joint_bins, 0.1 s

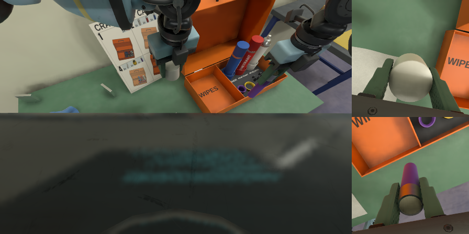R joints 106 64 -75 123 96 -101 44, 390 -293 227, 2 0 -100, 27 -96 1, 28. L joints 125 14 -96 105 -82 89 -62, 414 16 241, 16 9 -98, 47 -89 0, 50. Torso joints 476. Base. Head 0 66. Camera 124 1 523, 41 0 -91, 0 -100 0

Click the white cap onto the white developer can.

128 128 128 128 128 128 128 50 128 128 128 128 128 128 128 110 128 132 118 128 128 128
